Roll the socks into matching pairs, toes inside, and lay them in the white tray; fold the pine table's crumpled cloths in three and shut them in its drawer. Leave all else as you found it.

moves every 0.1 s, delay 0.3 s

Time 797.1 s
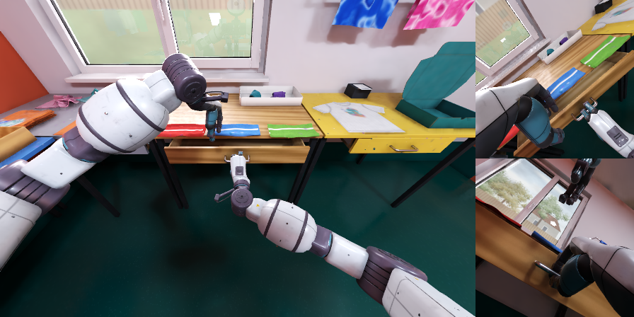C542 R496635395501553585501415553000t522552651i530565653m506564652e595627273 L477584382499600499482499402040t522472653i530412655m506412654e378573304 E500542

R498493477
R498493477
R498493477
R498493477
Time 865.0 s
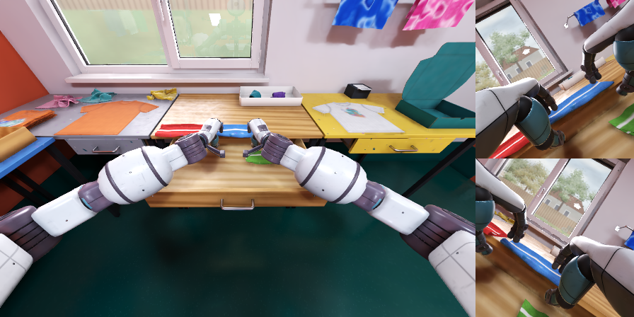C542 R514607408490579560487439578050t521523653i530593655m506593655e618597288 L476607409511579560485561422050t521477653i530407655m505407654e371594288 E500542

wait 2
R500502502501500500500 L500503502501500500500
R500505505502500501500 L500506505502500500500
R500509508503500501500 L500509508503500499500
R501511512504500501500 L500511511503500499500
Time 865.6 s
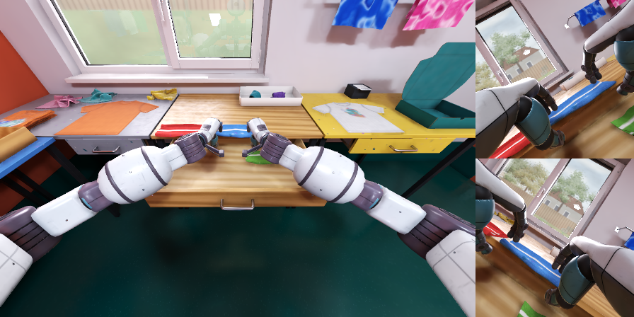C542 R514607409491579561487438578050t521523653i530593655m506593655e617597288 L476607410512578561485562423050t521477653i530407655m505407654e372594288 E500542

R501512514504500500500 L499511514504500499500
R501510516503500500500 L500509517e508506503
R500508519 L500508519502500500500e509502506
R500506521 L500505520e509500508
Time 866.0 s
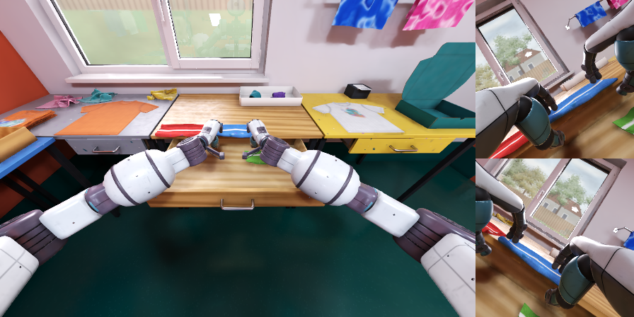C542 R514611414490576565488435575050t521523653i530593655m506593655e614601287 L476610414513575564486566426050t521477653i530407655m505407654e374598288 E500542

R501504519 L499504519e509500508
R500504515 L500503516e508500507
R500504509 L500503509e505501503
R500505503 L500505503e502502500
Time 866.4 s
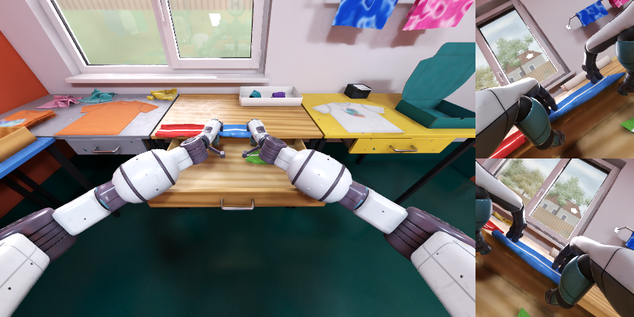C542 R514614421490575565488434574050t521523653i530593655m506593655e611601289 L476613422513574566486567427050t521477653i530407655m505407654e377599290 E500542

R501505500 L500506500
R500505500 L500504500
R500503500 L500502500
hold
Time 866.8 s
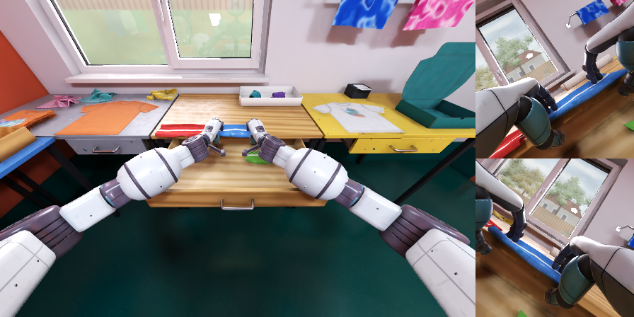C542 R514616425490575566488434574050t521523653i530593655m506593655e609602291 L476615425513574566486567427050t521477653i530407655m505407654e380599291 E500542

Rm500499500
hold
R500502500500500500500 L500501500
L500502500m501500501
Ri501499500m500498499
L500502500
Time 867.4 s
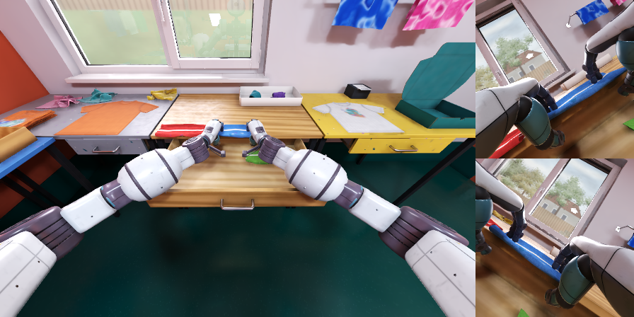C542 R514616425490574566488433573051t521523653i530594655m506594655e609602290 L476615425513574566486567427050t521477653i530407655m505407654e380600291 E500542

Lm500501500
Rm501498500 L500502501
Ri500498500m501497500 Li500501500m500502500
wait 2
L500503501i500501500m500502500
Ri499498499 Lm500502499
Rm499497499 Li501502499
L500502500
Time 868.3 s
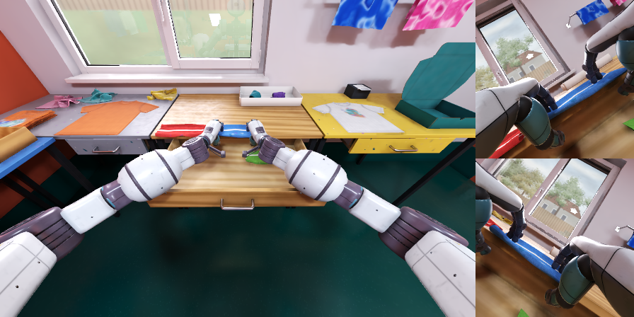C542 R514616425490574566488433573050t521523653i530593654m506593654e609603290 L476615425513574566486567427051t521477653i530407655m506406654e380600291 E500542

Ri500499500 L500502500
Rm500498500 Li500501500
Lm499502500
hold
Lm499503500
hold
Li499501501
Lm501503499
R500502499 L500503499
R500502498i500500501 L500502497i500501500
R501502497 L500502496
R501502496i501499500 L500503496
R500502496 L500503495
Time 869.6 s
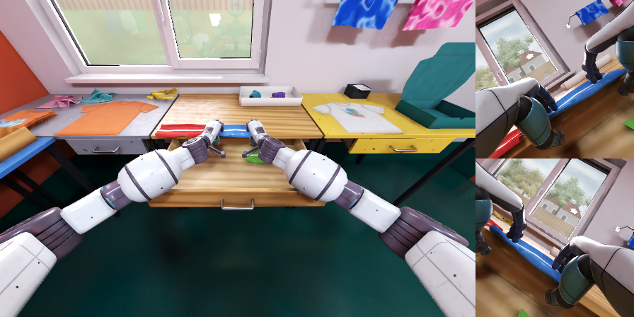C542 R514616424490574566488433573050t521523653i530593655m506594655e609603290 L476615424513574566486567427050t521477653i530406655m506407654e379600291 E500542

R500502496 L500502494i500502499
R500502496m501497499 L499502494
R500502496i500499500 L499503495
R500502496 L500503496m500502500
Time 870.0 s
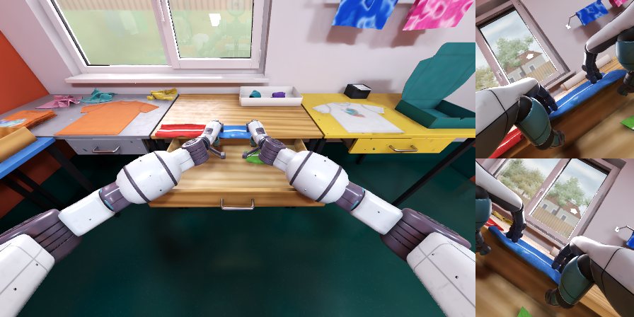C542 R514616422490574566488433573050t521523653i530593655m506594655e610603289 L476615422513574566486567427050t521477653i530407655m506407654e379601290 E500542

R500502497 L500503497
Ri499499500 L500502497
R499502499m499497500 Li500501500
hold
